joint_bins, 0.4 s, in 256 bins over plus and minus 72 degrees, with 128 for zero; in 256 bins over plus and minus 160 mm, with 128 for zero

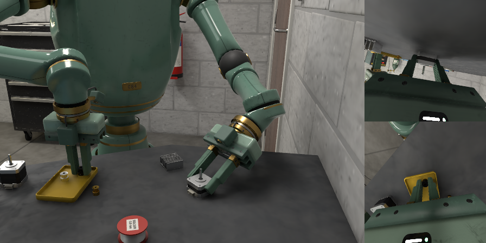R joints 69 44 -82 103 101 -99 121, 443 -205 19, -6 3 -100, 54 84 -1, 15. L joints 49 8 -36 55 98 -70 -49, 602 4 20, 19 -80 -57, 97 23 -1, 42. Torso joints 314. Camera 1116 -278 358, -85 39 -34, 42 91 0

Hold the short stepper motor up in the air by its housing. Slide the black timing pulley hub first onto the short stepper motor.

129 128 128 129 129 127 129 1 130 132 120 130 133 132 129 73 128
